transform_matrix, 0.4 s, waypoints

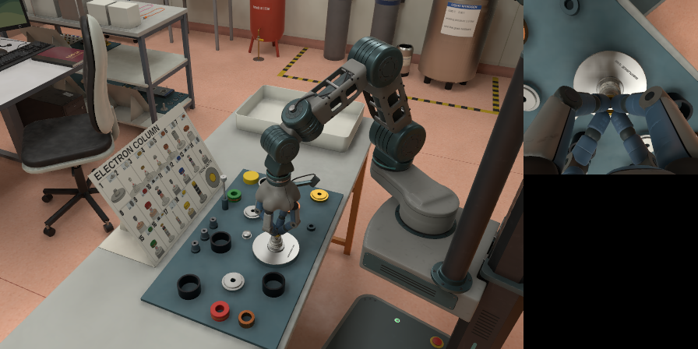R 362 260 100, 0 0 -100, -14 99 0, 9, tips 0 -14 156, 13 0 155, 0 14 156, -14 0 155. Camera -106 949 890, 48 -64 -59, -80 -60 0
matrix: -0.990 -0.139 0.004 0.362 -0.139 0.990 0.000 0.260 -0.004 -0.001 -1.000 0.100; gripper: 0.009; thumb: 0.000 -0.014 0.156; index: 0.013 0.000 0.155; middle: 0.000 0.014 0.156; ring: -0.014 0.000 0.155

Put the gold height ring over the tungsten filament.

matrix: -0.989 -0.149 0.002 0.362 -0.149 0.989 0.004 0.260 -0.003 0.003 -1.000 0.087; gripper: 0.000; thumb: 0.000 -0.011 0.155; index: 0.009 0.000 0.153; middle: 0.000 0.009 0.153; ring: -0.011 0.000 0.153
